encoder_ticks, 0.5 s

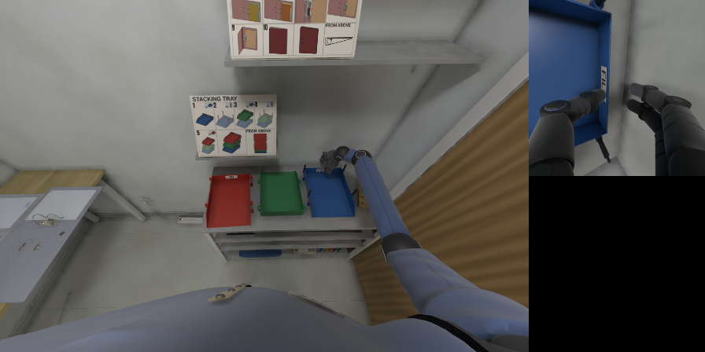R joints 32 22 -20 73 -47 -55 54, 989 -276 111, 50 8 -86, 85 14 51, 36, tips 0 -30 176, 15 28 178, -15 28 178. Torso joints 929. Base. Camera 133 5 979, 62 10 -78, 15 -99 0
2407,2294,1825,2873,1517,1424,2665,36,0,-30,176,15,28,178,-15,28,178,929,0,0,2048

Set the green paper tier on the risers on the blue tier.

2414,2288,1850,2892,1467,1397,2691,36,0,-30,176,15,28,178,-15,29,178,929,0,0,2048
